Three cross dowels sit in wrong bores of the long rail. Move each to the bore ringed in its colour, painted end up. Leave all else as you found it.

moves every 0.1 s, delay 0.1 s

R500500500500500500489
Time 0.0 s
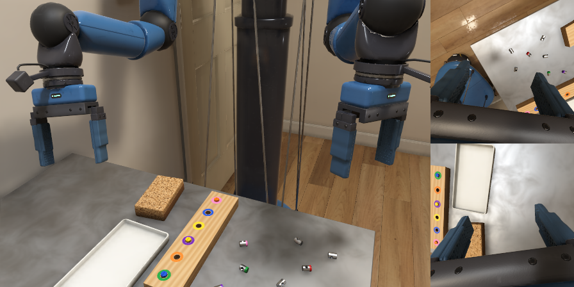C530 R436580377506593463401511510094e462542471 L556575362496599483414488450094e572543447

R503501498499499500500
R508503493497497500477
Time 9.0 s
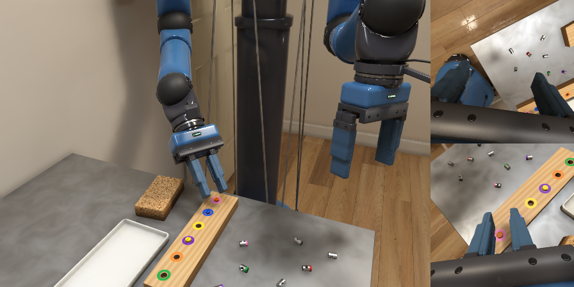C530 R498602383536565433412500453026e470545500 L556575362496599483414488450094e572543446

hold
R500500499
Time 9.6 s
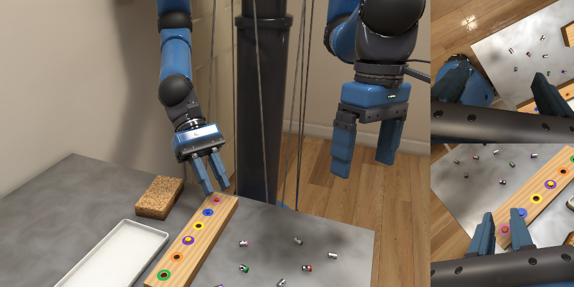C530 R499602384538563432413500452026e470545501 L556575362496599483414488450094e572543446

R500508500
R500505499
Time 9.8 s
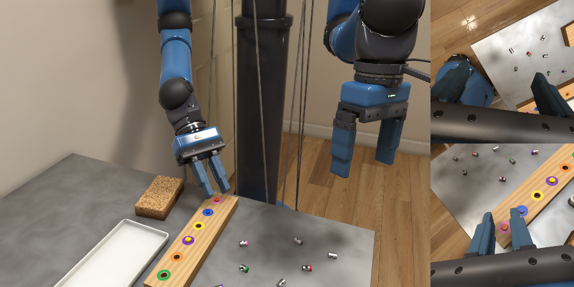C530 R499605385538563432413500451026e470545501 L556575362496599483414488450094e572543447

R500503500
hold
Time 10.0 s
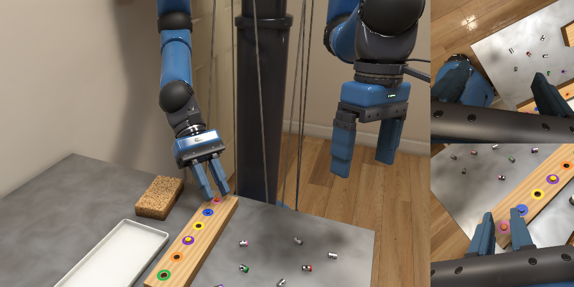C530 R499606385538563432413500452026e470545500 L556575362496599483414488450094e572543447

R500501501
R500500501500500500482
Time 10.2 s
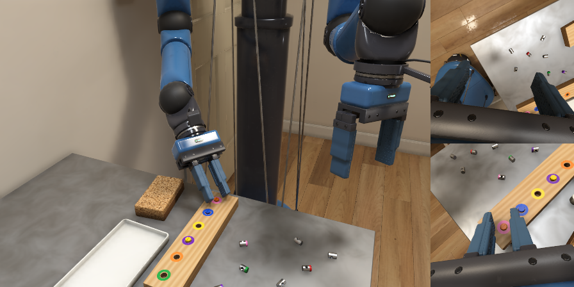C530 R499606384538563432413500452026e470545500 L556575362496599483414488450094e572543447

hold
R500500500
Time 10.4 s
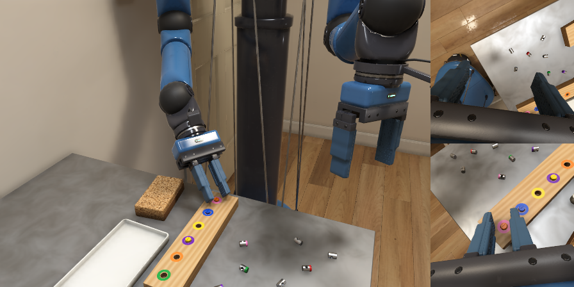C530 R499606385538563432413500452026e470545500 L556575362496599483414488450094e572543447

hold
hold
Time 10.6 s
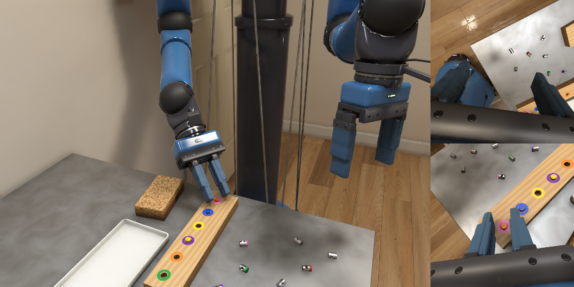C530 R499606385538563432413500452019e470545500 L556575362496599483414488450094e572543447

hold
hold
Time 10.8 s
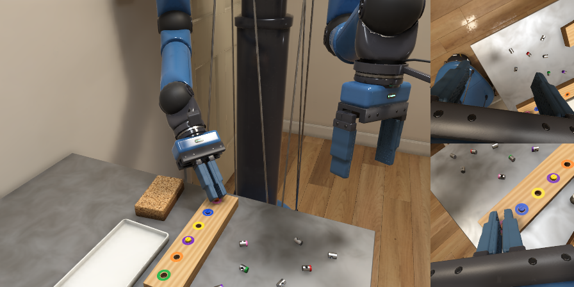C530 R499606385538563432413500452009e470545500 L556575362496599483414488450094e572543447

hold
R500497500
R500494500
R500491500
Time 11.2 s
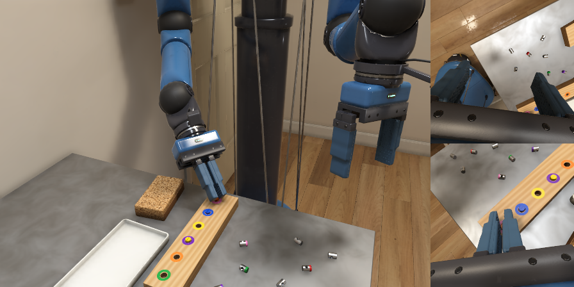C530 R499606385538563432413500452009e470545500 L556575362496599483414488450094e572543447

R499490499
R497490494
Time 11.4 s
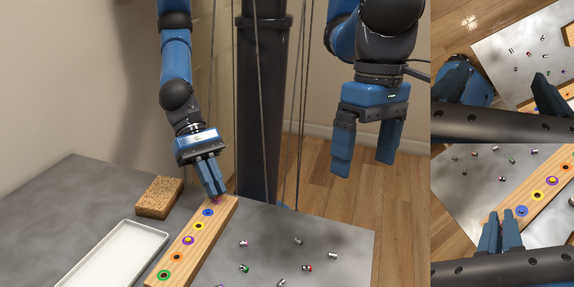C530 R499604385538563432413500451009e470545501 L556575362496599483414488450094e572543447

R494491486
R490493477
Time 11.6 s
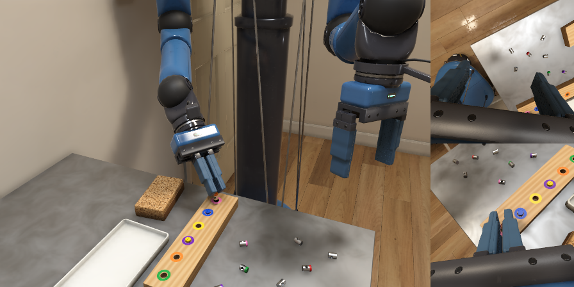C530 R499602384538563432413500451009e470545501 L556575362496599483414488450094e572543447

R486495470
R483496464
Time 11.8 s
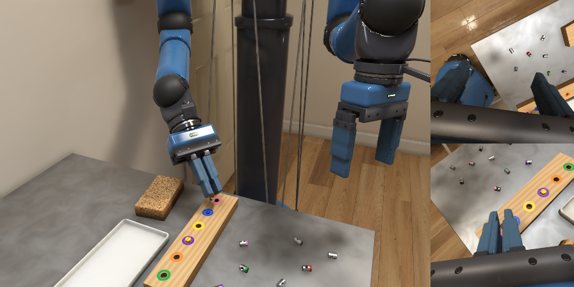C530 R497600379538563432413500451009e471545496 L556575362496599483414488450094e572543447

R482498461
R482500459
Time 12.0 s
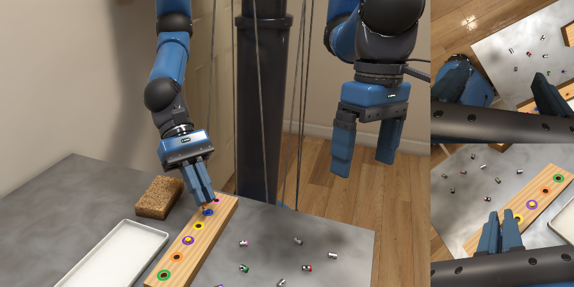C530 R493599371538563432413500451009e471545489 L556575362496599483414488450094e572543447

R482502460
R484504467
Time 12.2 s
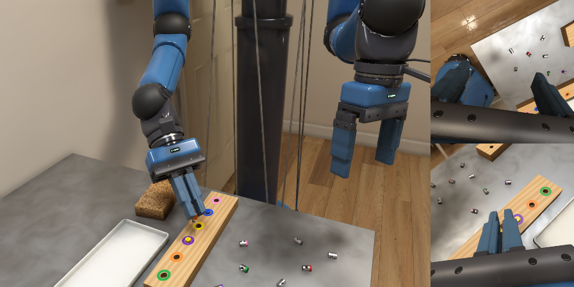C530 R489600362538563432413500451009e470544479 L556575362496599483414488450094e572543447

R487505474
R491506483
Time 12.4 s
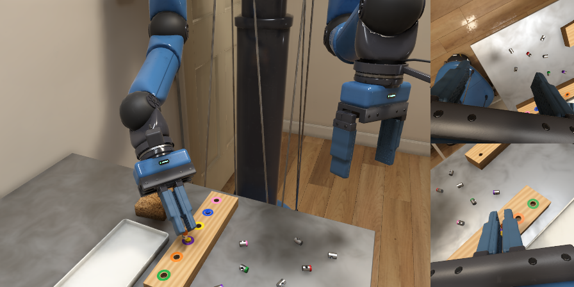C530 R486601354538563432413500451009e469542470 L556575362496599483414488450094e572543447

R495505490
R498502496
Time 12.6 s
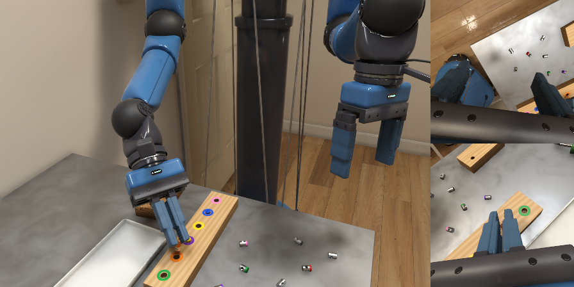C530 R484602349538563432413500451009e468541465 L556575362496599483414488450094e572543447

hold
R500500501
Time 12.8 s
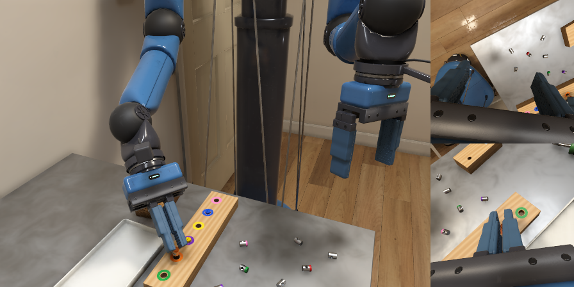C530 R483603348538563432413500451009e468540463 L556575362496599483414488450094e572543447

hold
R500500500499500500500
R501500500495500498500
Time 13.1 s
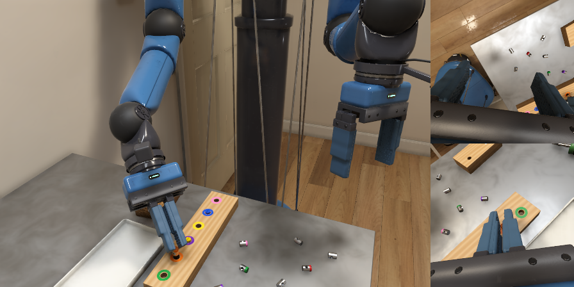C530 R483603348538563432413500452009e468540464 L556575362496599483414488450094e572543447

R501499500492500495500
R499498501490500494500
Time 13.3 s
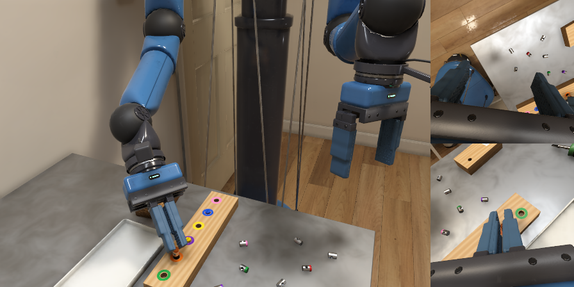C530 R483603348539560430413500451009e468540464 L556575362496599483414488450094e572543447

R498499502491500495500
R499501501494500497500
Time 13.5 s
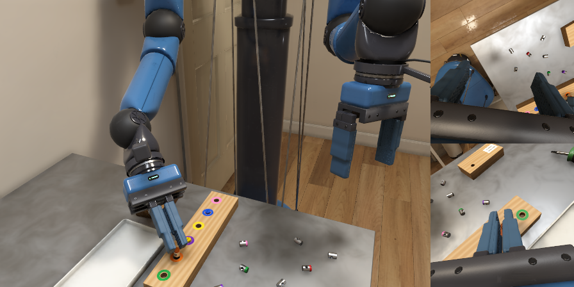C530 R483602348541553426413500451009e468541465 L556575362496599483414488450094e572543447

R500502500
R500503500
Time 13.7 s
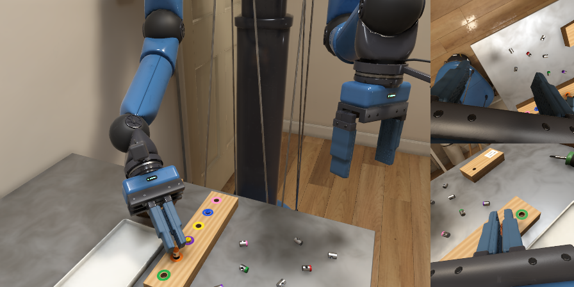C530 R483603349543549424413500451009e467541466 L556575362496599483414488450094e572543447

R500504500
R500504500
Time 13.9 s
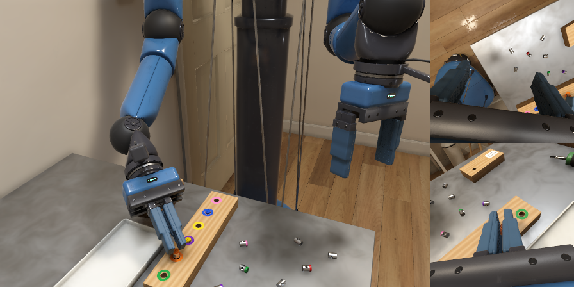C530 R483603349543548423413500451009e467541465 L556575362496599483414488450094e572543447

R500505500
R500504500
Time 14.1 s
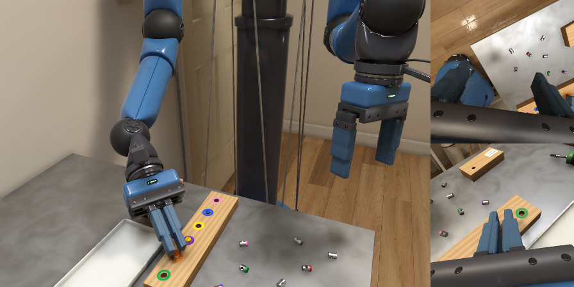C530 R483604348543548423413500451009e467541465 L556575362496599483414488450094e572543447

R500503500
hold
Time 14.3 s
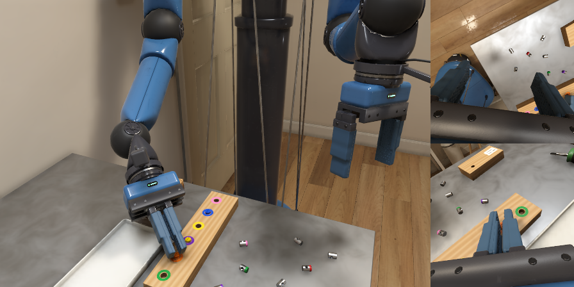C530 R483605348543548423413500451009e467540464 L556575362496599483414488450094e572543447

hold
hold
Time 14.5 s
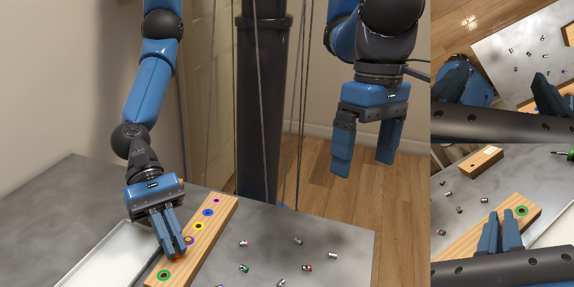C530 R483606348543548423413500451009e467540463 L556575362496599483414488450094e572543447

R500500501500500500517
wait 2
R500500500
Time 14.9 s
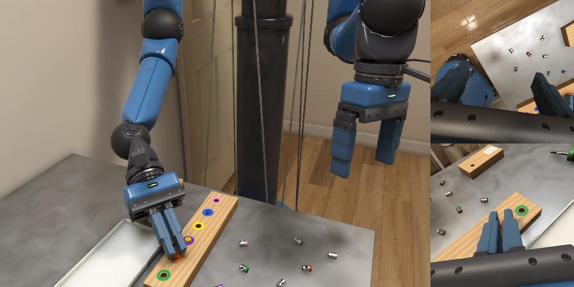C530 R483606348543548423413500451009e467540464 L556575362496599483414488450094e572543447

hold
hold
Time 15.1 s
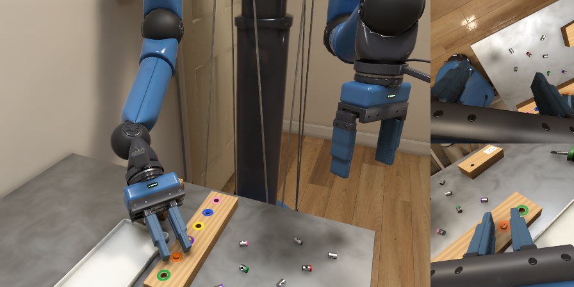C530 R483606349543548423413500451026e467540464 L556575362496599483414488450094e572543447

R500497500
R500493500
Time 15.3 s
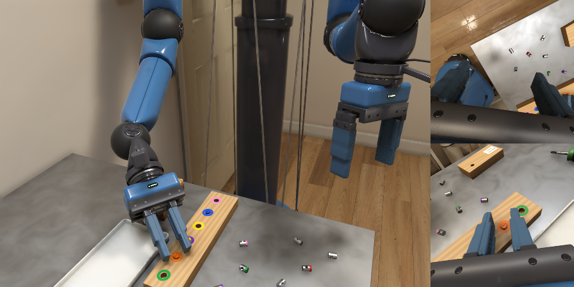C530 R483606348543548423413500451026e467540464 L556575362496599483414488450094e572543447

R503490505503501501500
R507488513507501503500
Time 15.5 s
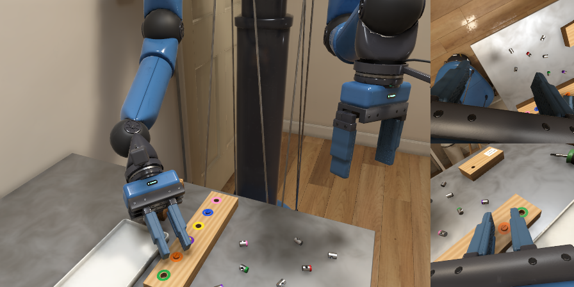C530 R483604349542549424413500452026e467541464 L556575362496599483414488450094e572543447

R509491518509501505500
R510498520509501505500
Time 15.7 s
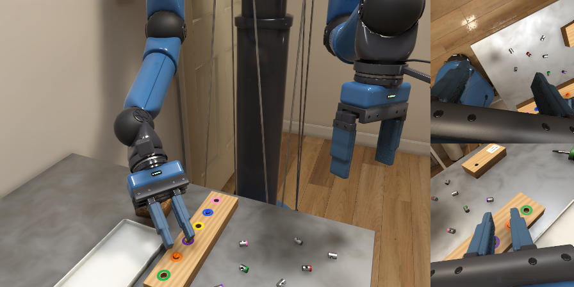C530 R485602352540555427412500452026e468542469 L556575362496599483414488450094e572543447

R508502515506501504500
hold
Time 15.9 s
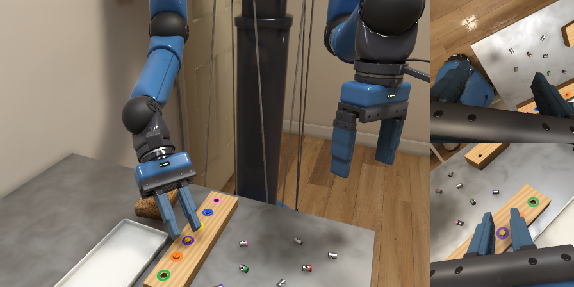C530 R487602357537561430412500453026e469543473 L556575362496599483414488450094e572543446

R500500501501500500500
hold
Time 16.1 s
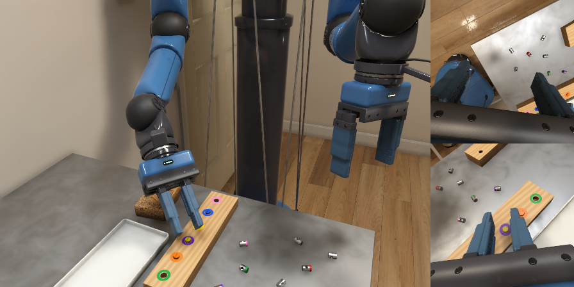C530 R487602357536562430412500453026e470543475 L556575362496599483414488450094e572543447

R500500500
R500503500
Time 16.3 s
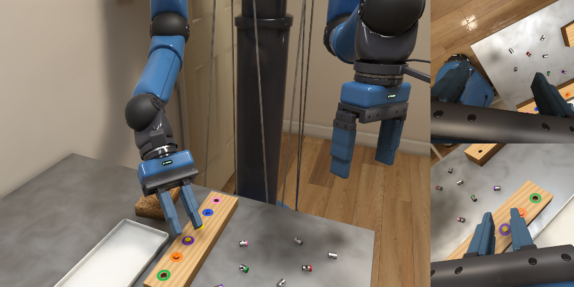C530 R487602357537562431412500453026e470543475 L556575362496599483414488450094e572543447

R500508500
R500509501
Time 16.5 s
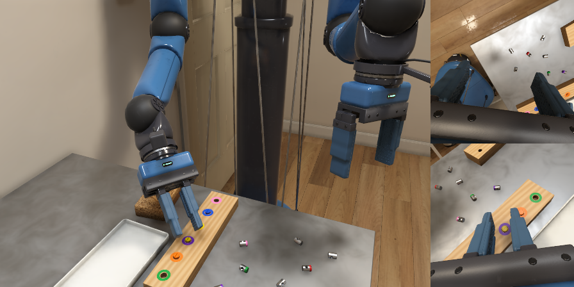C530 R487603357537562431412500453026e470543474 L556575362496599483414488450094e572543446

R500507500
R500505500
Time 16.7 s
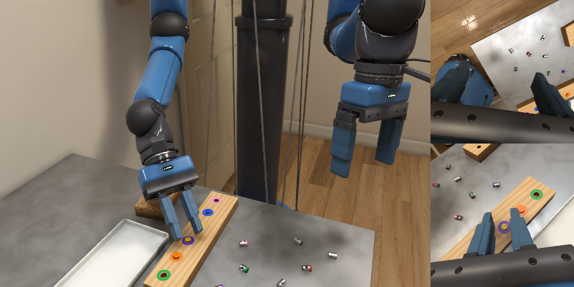C530 R487605357537562431412500453026e470543474 L556575362496599483414488450094e572543447

R500503500
hold
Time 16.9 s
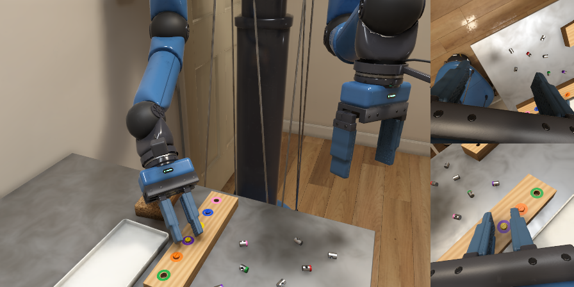C530 R487606357537562431412500453026e470543473 L556575362496599483414488450094e572543447

hold
R500499500500500500482
hold
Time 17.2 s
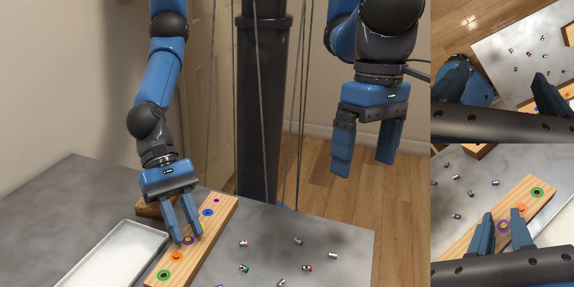C530 R487606357537562431412500453026e470543473 L556575362496599483414488450094e572543447

R500500500
hold
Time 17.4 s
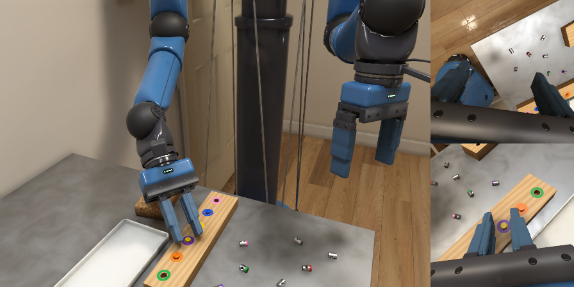C530 R487606357537562431412500453019e470543473 L556575362496599483414488450094e572543447

hold
hold
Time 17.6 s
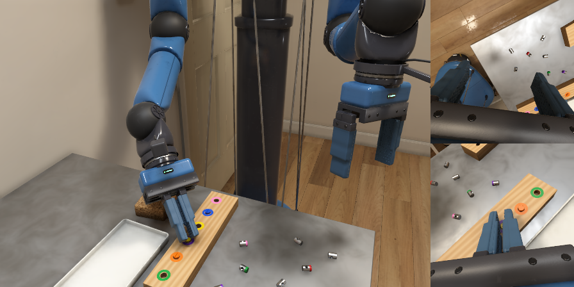C530 R487606357537562431412500453009e470543473 L556575362496599483414488450094e572543447

R500500500500500500497
hold
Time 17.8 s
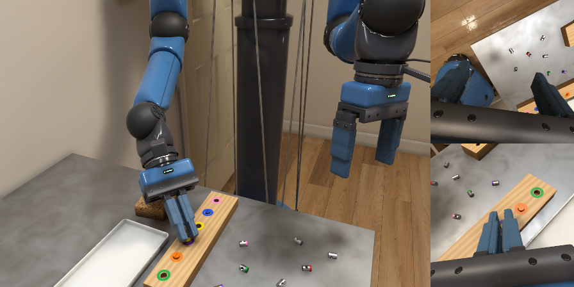C530 R487606357537562431412500453009e470543473 L556575362496599483414488450094e572543447

hold
R500497500
R500494500
